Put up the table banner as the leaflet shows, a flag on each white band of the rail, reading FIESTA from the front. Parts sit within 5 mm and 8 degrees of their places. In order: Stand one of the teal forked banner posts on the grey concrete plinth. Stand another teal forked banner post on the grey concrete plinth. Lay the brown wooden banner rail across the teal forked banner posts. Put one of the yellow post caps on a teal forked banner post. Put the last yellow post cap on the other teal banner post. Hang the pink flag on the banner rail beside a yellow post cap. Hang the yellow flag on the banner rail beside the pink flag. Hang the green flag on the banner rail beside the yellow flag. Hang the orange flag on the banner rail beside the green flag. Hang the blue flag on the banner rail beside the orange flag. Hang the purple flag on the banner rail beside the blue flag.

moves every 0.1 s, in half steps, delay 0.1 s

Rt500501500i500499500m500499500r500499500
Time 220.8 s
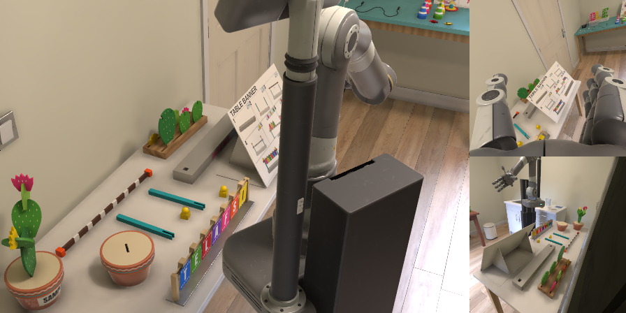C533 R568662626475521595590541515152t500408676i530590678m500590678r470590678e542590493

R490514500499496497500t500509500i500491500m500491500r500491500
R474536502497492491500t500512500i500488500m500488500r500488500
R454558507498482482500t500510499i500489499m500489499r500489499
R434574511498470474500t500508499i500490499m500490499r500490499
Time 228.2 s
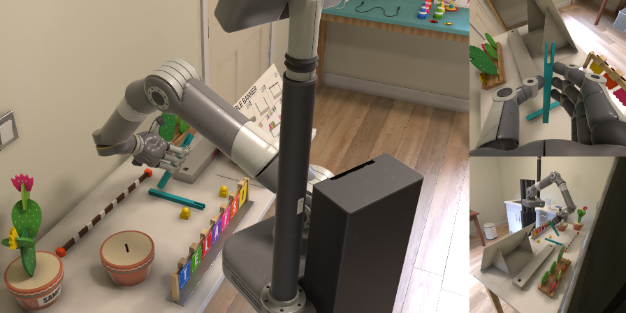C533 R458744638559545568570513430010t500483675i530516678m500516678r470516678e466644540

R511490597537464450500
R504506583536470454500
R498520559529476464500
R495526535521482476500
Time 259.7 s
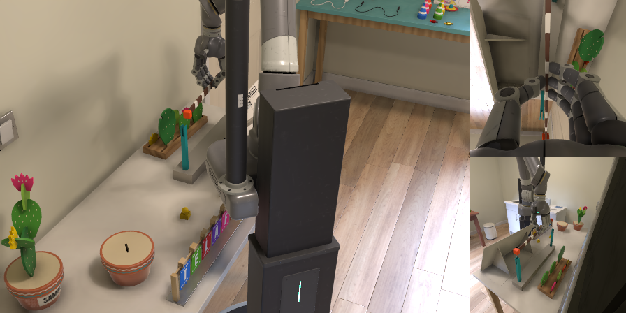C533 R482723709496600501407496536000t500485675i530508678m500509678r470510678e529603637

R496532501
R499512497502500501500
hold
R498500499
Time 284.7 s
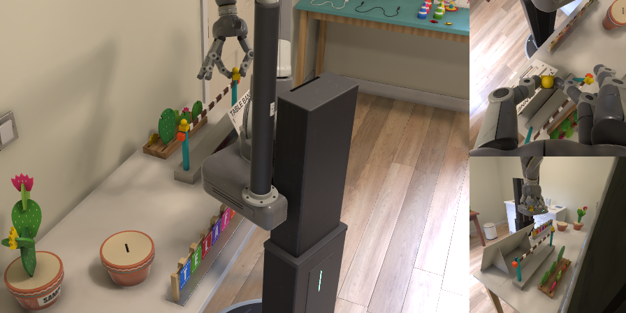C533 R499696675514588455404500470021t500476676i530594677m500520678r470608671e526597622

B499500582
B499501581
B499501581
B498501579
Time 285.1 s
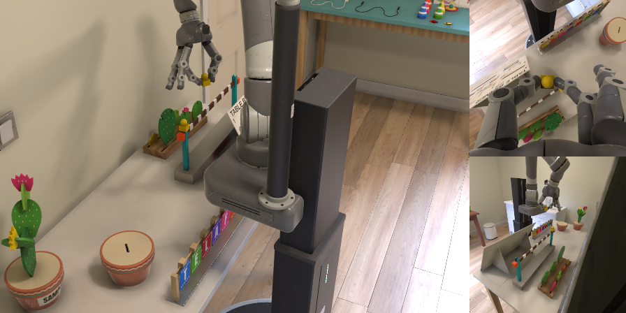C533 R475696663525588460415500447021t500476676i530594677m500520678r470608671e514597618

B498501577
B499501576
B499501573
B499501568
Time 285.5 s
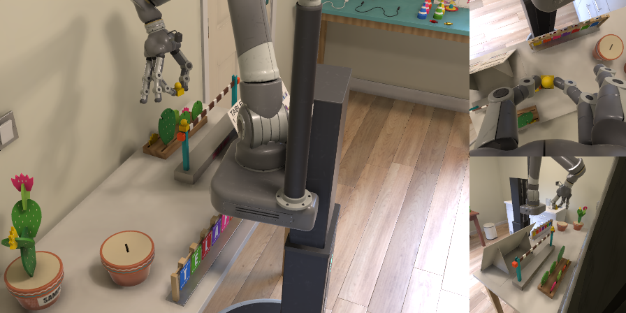C533 R456696646534588468430500428021t500476676i530594677m500520678r470608671e504597612

B499501564
B499501558
B499501553
B499501547
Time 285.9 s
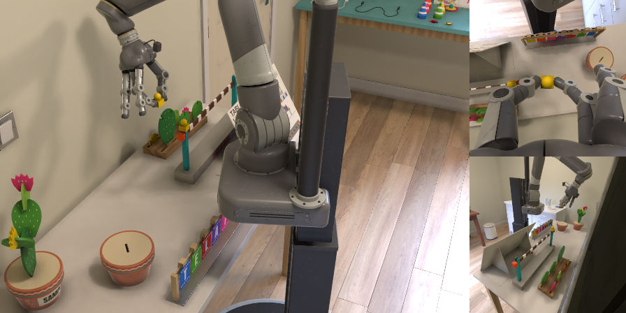C533 R443696628540588475446501416021t500476676i530594677m500520678r470608671e498597605

B499501541
R502500502 B499501534
B500501527
B500501519
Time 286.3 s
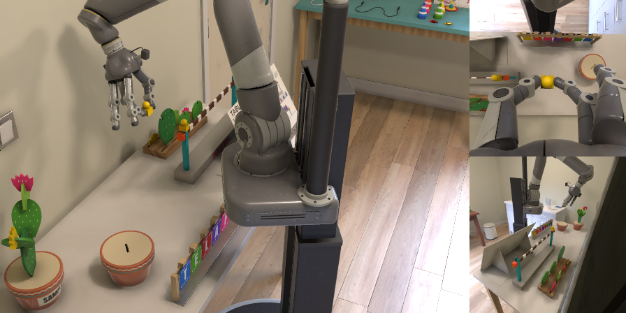C533 R437696616543588480457501410021t500476676i530594677m500520678r470608671e494597600

B499501511
B499501505
R502498502 B498501506
B495501512
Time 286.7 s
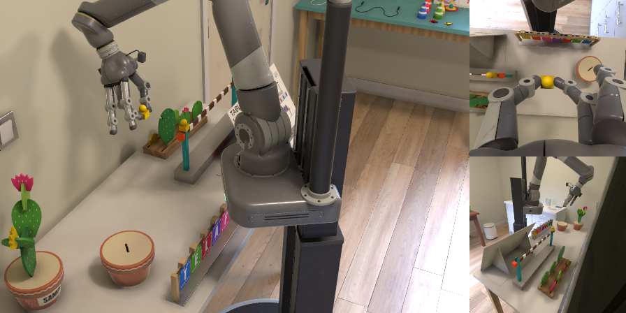C533 R436696612543588482461500408021t500476676i530594677m500520678r470608671e494597598

B491501521
R502500498 B488501532
B485501542
B482500551
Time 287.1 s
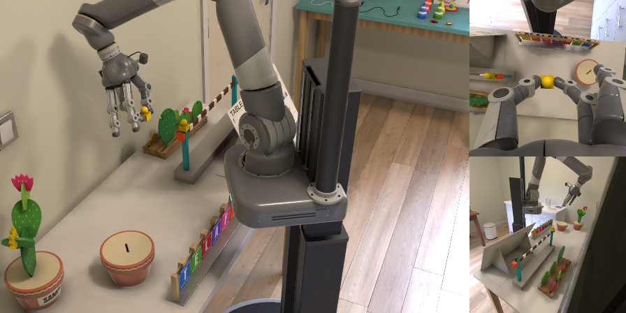C533 R438696608544588484465500406021t500476676i530594677m500520678r470608671e496597596

B479500560
R500498498 B476499568
B474499576
R501500498t500509497i500500499m500487495 B472498583
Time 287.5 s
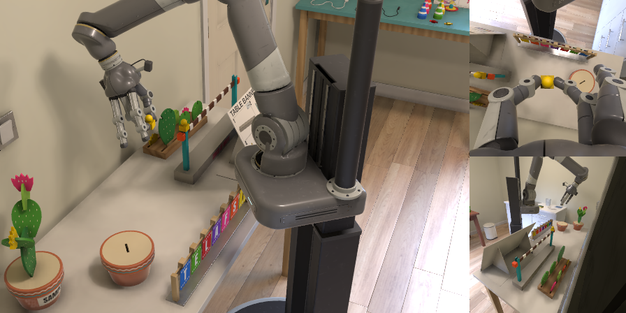C533 R443696596546588490478500402021t500476676i530594677m500520678r470608671e502597592

Rt500508497m500489496 B470497588
Rt500509497m500487495 B468497590
Rt500508498m500488496 B466496590
B465496592
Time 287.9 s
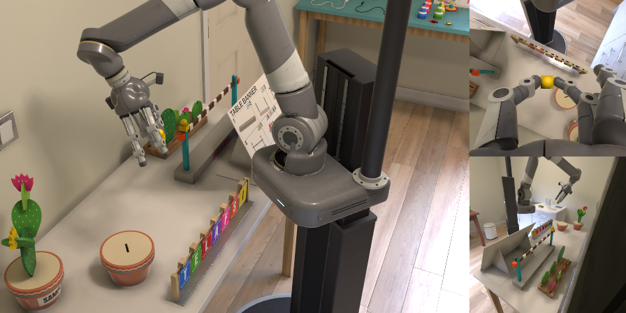C533 R454696577547588501501500400021t500476675i530594676m500520678r470608671e512597587

B465496592
B466496590
Rt500508497 B466495588
Rm500489496 B466495584
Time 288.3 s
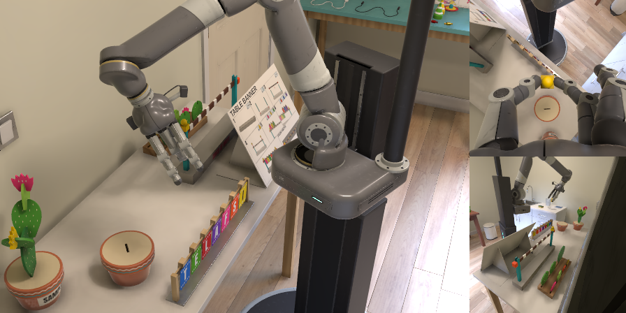C533 R471696559545588513527501404021t500476676i530594676m500520678r470608671e524597583

Rt500507497 B467496578
Rt500508497m500487495 B469496573
Rt500510496m500484494 B471496570
Rt500508498m500488496 B473496563
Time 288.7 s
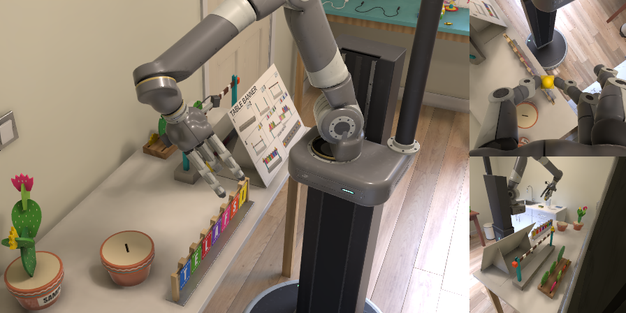C533 R491696547541588523549501413021t500476675i530594676m500520678r470608671e537597584

B475497555
Rt500509497m500486495 B478497547
R496500501t500511496m500483493 B482497541
R498500501499500498500t500508498m500488496 B485497534
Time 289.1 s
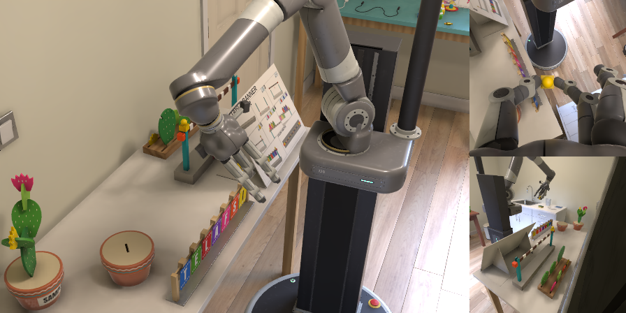C533 R508696541535588531565501424021t500476676i530594676m500520678r470608671e546597586

Rt500508497m500487495e494502506 B488498527
B491498520
R498500501 B494498513
Rm500488496
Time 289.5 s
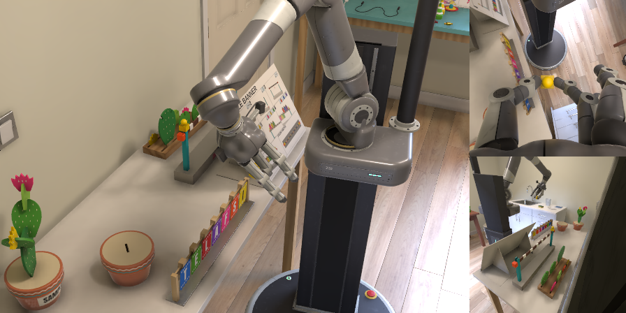C533 R516696540533588534572500430021t500476675i530594676m500520678r470608671e550598589

B499498498
Rt500509497m500486495 B497498490
Rt500508498m500487496 B494498481
Rt500509497m500486495 B492498471
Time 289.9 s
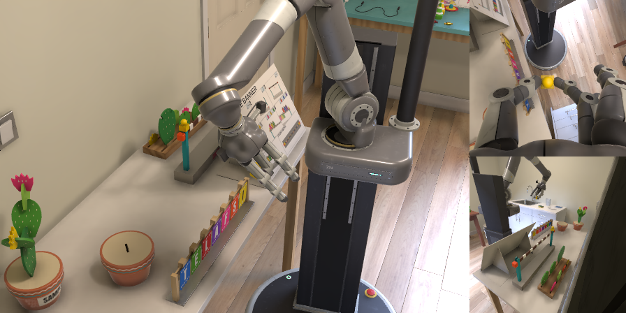C533 R516696541533588533571500430021t500476675i530594676m500520678r470608671e550598590

R499500502t500508497m500487495 B490498461
R497500503500502500500 B487499453
R499500503m500488496 B484499445
B483499437
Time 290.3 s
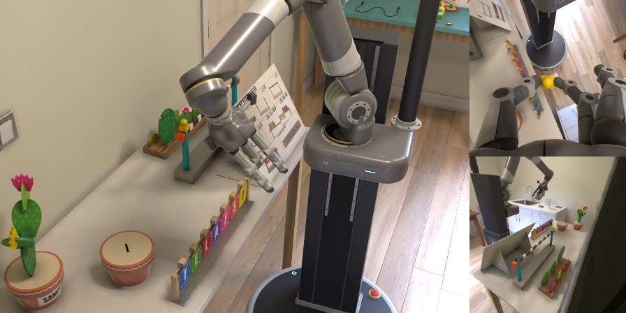C533 R510696553537588530563500423021t500476675i530594676m500520678r470608671e548598598

B481499429
B479500423
B478500417
R500498504t500509497m500486494 B477501414
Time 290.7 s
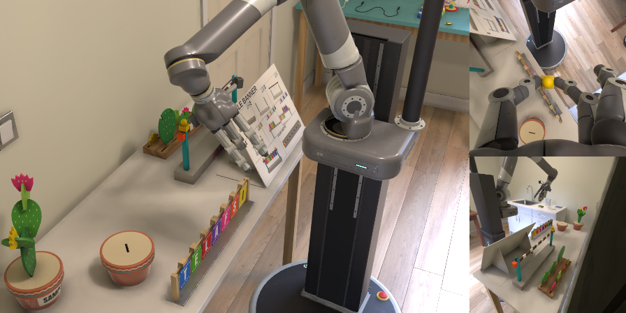C533 R502696576541588523548500412021t500476675i530594676m500520678r470608671e547598613

Rt500508497m500487495 B476501411
R500500500 B475501409
Rt500508498 B474501407
B474502405
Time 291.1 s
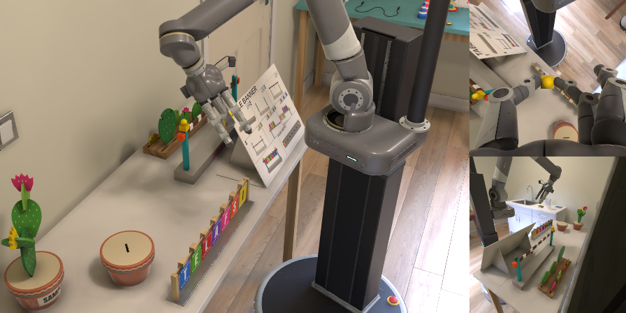C533 R497696607546588512526500404021t500476675i530594676m500520678r470608671e551598632

B475502406
B476502410
Rt500510496m500485494 B476502413
Rt500508497m500488496 B477502417
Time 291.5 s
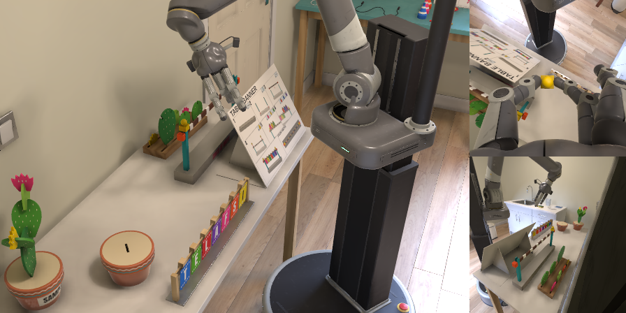C533 R500696640547588500501500400021t500476676i530594676m500520678r470608671e559598651

Rt500509497m500486495 B478502421
Rt500508498m500488496 B479502427
B481502434
R501500498t500509497m500486495 B483502442
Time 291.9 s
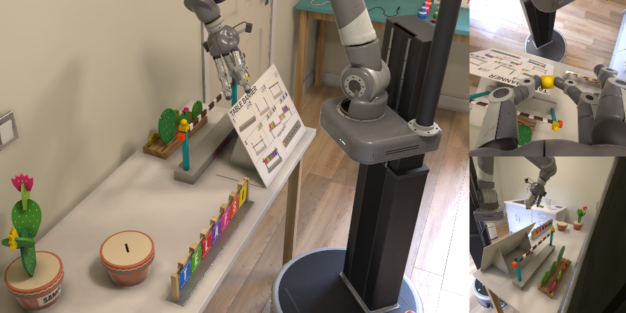C533 R512696671546588489477500403021t500476676i530594676m500520678r470608671e572598669

Rt500508497m500488496 B485502450
B488501459
B491501467
R498500498 B493501476
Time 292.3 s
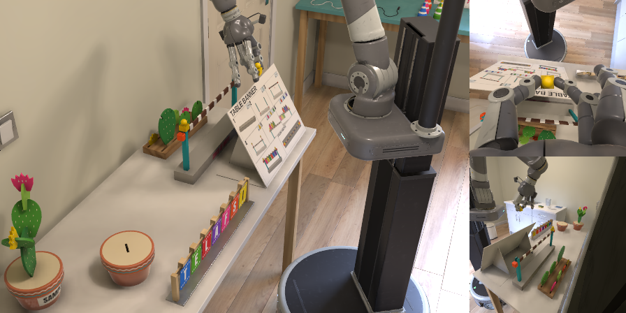C533 R522696687544588482463500407021t500476675i530594676m500520678r470608671e580598676

B495501485
R500500498502498500500
R498500498
hold
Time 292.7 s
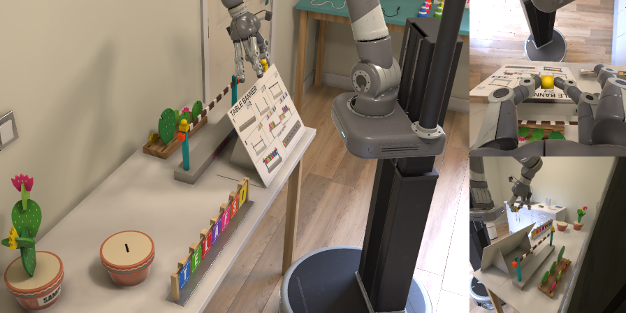C533 R525696691543588481460500409021t500476675i530594676m500520678r470608671e582597677

hold
hold
hold
hold
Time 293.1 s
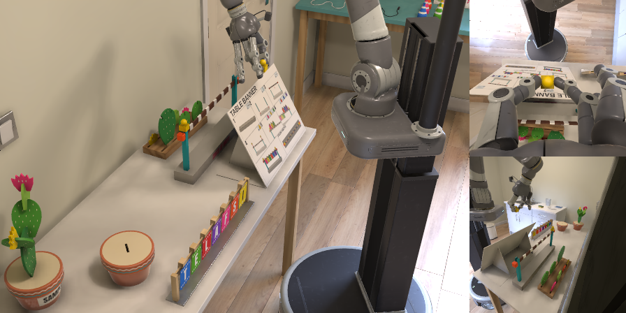C533 R524696690543588482460500408021t500476675i530594676m500520678r470608671e582598676

hold
hold
R493512521500512500500 B500500500
R484524549502526502500
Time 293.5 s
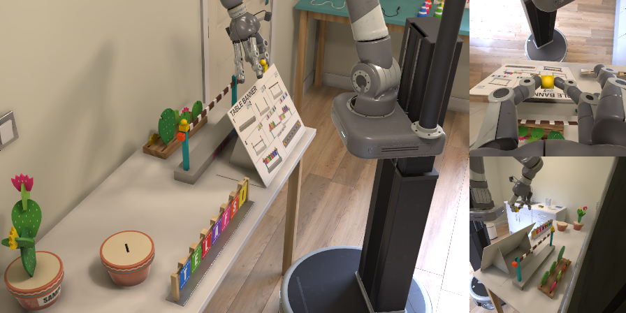C533 R524696691543588481459501409021t500476675i530594676m500520678r470608671e582598676

R475536578502542504500t500508497m500486495
R471544595502558504500t500510496m500483493
R470550605502568504500t500512495m500480492
R471552613504572504500t500514495m500477491
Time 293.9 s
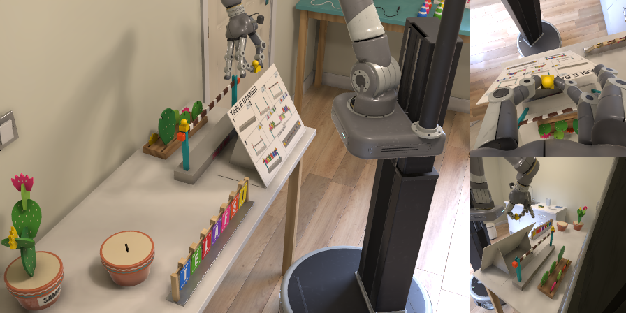C533 R517707711530589467424501435020t500476675i530594676m500520677r470608671e576605691

R471552615504574502500t500516494m500474489
R471550615504576502500t500518493m500471487
R471550615502576504500
R475552616500574504500m500472487
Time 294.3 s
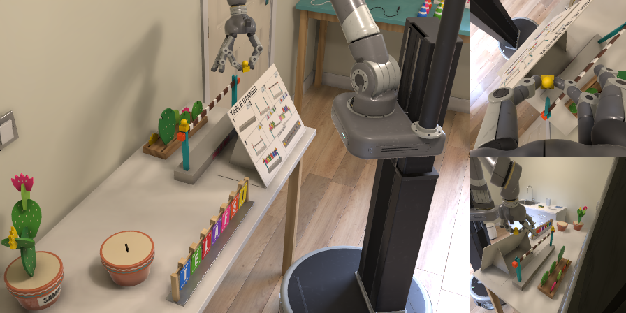C533 R510717734510590458402501480020t500477675i530594676m500520677r470608671e573613702

R475550608498568504500e503554563
R477546596498562504500
R484538573498548504500
R491528547500534504500
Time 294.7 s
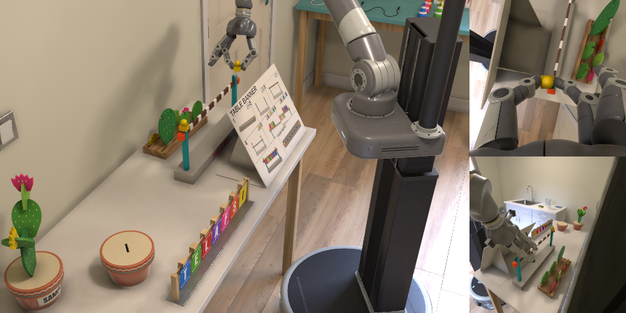C533 R504728758486589456405501532020t500477675i530594676m500520677r470608671e572628718

R493514523500520502500
R497504508
Rt500516494m500475489
R500500498502500502500t500510497i500499501m500483494r500499500
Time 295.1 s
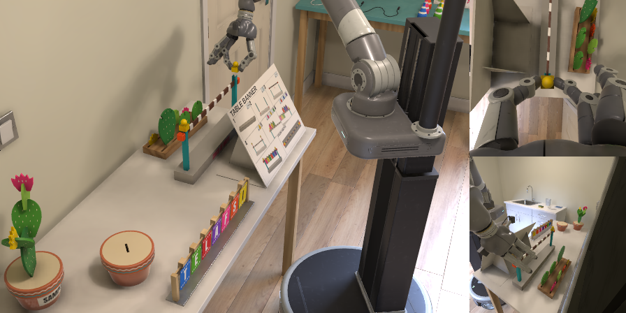C533 R503731761482588457408501540020t500477675i530594676m500520677r470608671e572630720

Rt500507498m500488496
Rr500499500
Rr500495502
Ri500501500r500494503
Rr500494503
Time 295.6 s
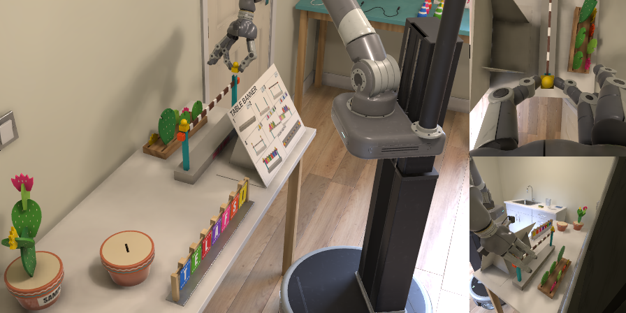C533 R503730761481588457408500540021t500476675i530594677m500520678r470603673e572629719

R498502496r500494503
R497504492
R495504491m500488496r500496502
R495504491
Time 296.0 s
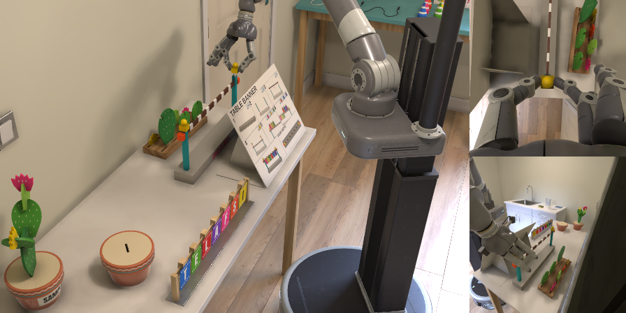C533 R503731760481588457408500540021t500476675i530595677m500520678r470597675e572629719

R497506492
R497506490
R497506492
R498506496
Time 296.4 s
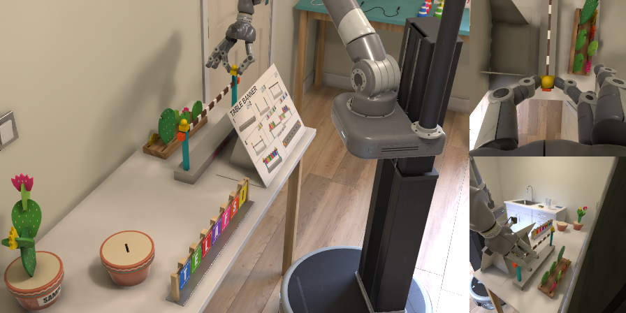C533 R502732758481588457408500540021t500476675i530595677m500520678r470595676e572628719

R500510498
R500512500
R500510500
R500510500
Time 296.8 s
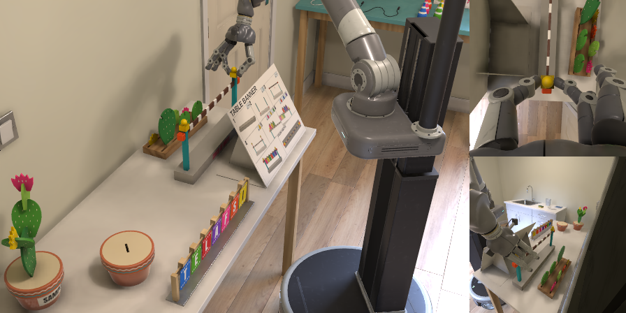C533 R502734757481588457408500540021t500476675i530595677m500520678r470595676e571629719

R500514500
R500514500
R500510500
hold
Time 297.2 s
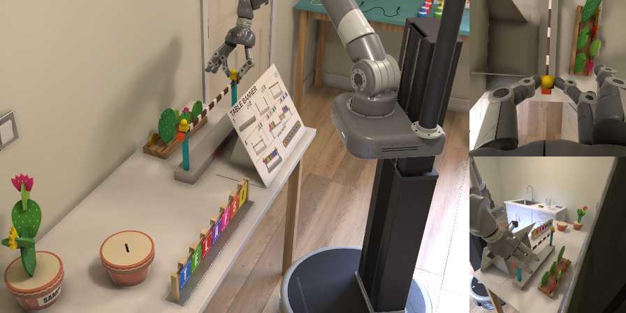C533 R502737757481588457408500540021t500476675i530595677m500520678r470595676e571630720

hold
Rt500506498m500489496
Rt500503499m500495498
Rt500499500m500501500
Rt500498500m500502500
Rt500497500m500502500
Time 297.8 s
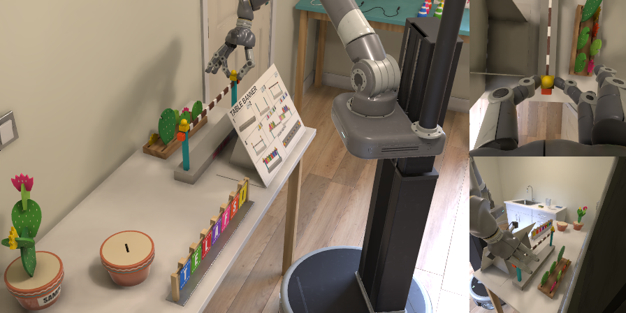C533 R502737757481588457408500540023t500475675i530595677m500521678r470595676e571630720

Rt500496500m500503500
Rt500495500i500511494m500506500r500511494
Rt500497500i500517491r500517491
Ri500521487r500517490
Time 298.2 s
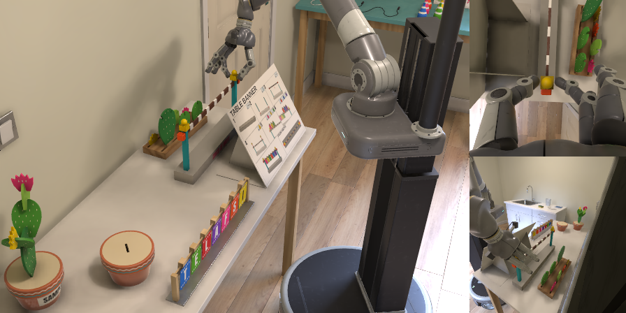C533 R502737757481588457408500540030t500471676i530597676m500525678r470597675e571630720

Ri500515490r500515489
Ri500511492r500512491
Ri500508493r500510492
Rr500506495
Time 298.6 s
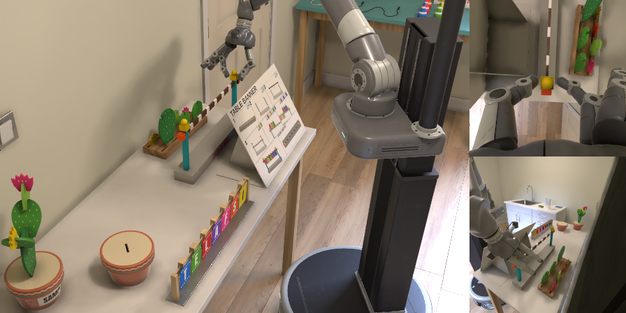C533 R502737757481588457408500540035t500470676i530619662m500528678r470618662e571630720

Ri500505496
Rr500503497
hold
R500484500r500504496
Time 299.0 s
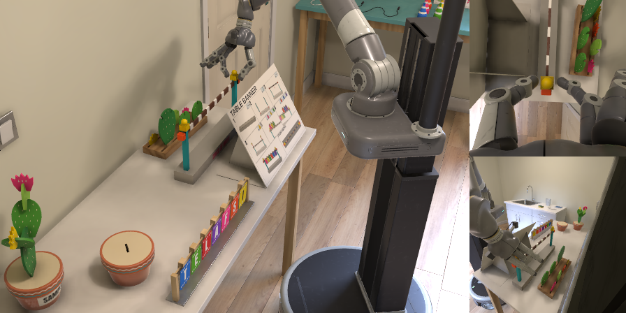C533 R502737757481588457408500540035t500470676i530623658m500528678r470622660e571630720

R500462498t500501500m500498500r500503497
R500448496
R499446492t500507498i500497503m500489497r500501499
R496450469498498500500t500504500i500499500m500496500r500503497
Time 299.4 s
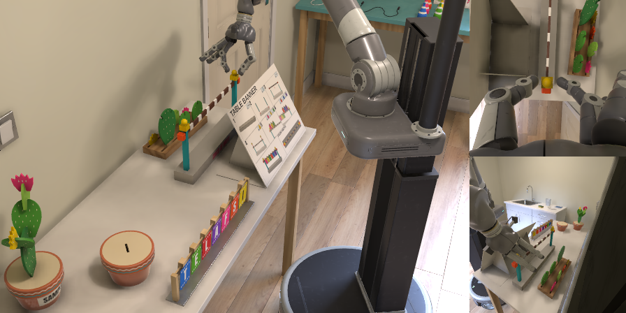C533 R502730757481588458408499540034t500470676i530625657m500527678r470621660e572627718

R493456439494496501500t500506499i500499501m500492498r500502498
R492462411490494503500t500498501i500501499m500502501r500504497
R492466392487492505500t500499501i500504496r500505496
R495474387485492506500t500499501i500503497
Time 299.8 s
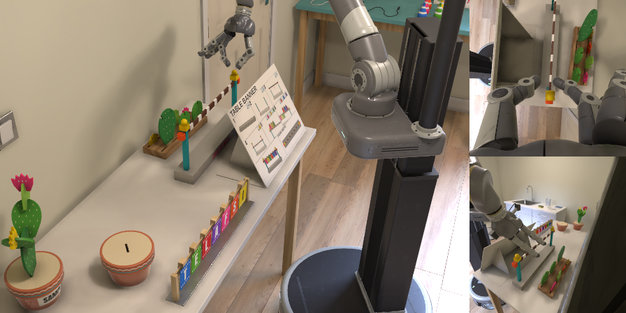C533 R500720744481586454407500538021t500475675i530622659m500520677r470621661e574619711

R495478383483492506500i500503497m500502501
R496484381483496504500i500504496
R496490381483498504500
R496494379483500506500r500502498
